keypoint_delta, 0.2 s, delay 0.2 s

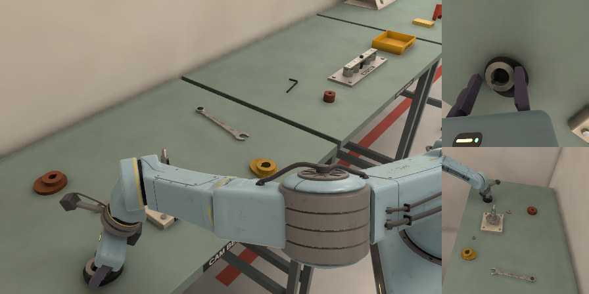R -225 612 520, -49 87 -4, -9 -1 100, 55. Camera 639, 0 58 82, 100 0 0

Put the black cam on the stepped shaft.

R500500499496499541503500461
